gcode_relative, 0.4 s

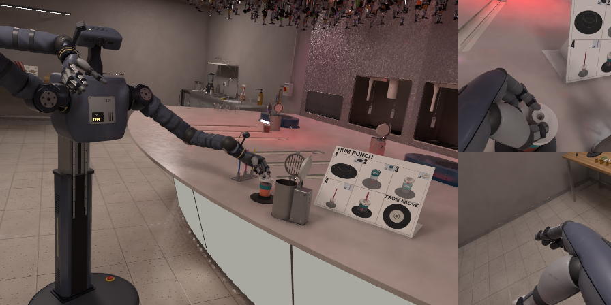R 448 -236 487, 71 43 -56, 48 -87 -7, 96, tips 15 -12 123, 21 106 124, 4 106 125, -13 107 122, -28 104 102. L 650 501 116, 75 -8 -66, -10 -100 1, 9, tips 16 -29 124, 16 -61 126, 7 -46 63, -10 -43 56, -22 -42 51. Base. Camera 1503 -870 584, -60 76 -23, 77 63 10

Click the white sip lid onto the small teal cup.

T2 G91 G1 X0.6 Y0.1 Z-15.0 A-0.3 B-0.1 C0.1 S0.0
